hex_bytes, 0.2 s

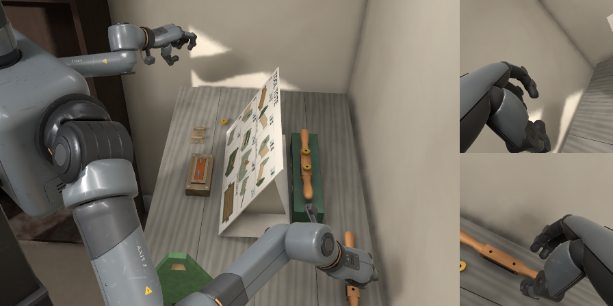R 259 930 597, 0 97 25, 100 2 -9, 44, tips 17 16 123, 26 77 125, 6 77 125, -13 40 67. L -137 796 1274, 33 87 35, -68 48 -55, 21, tips 17 -20 108, 26 -72 109, 6 -44 75, -13 -40 67. Base. Camera 1063, 0 69 73, 100 0 0

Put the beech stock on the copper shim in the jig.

89486398D7D46B881D8AD800800800800800800800800800800800800800800800800800800C87800800800800800800800800800800800800800800800
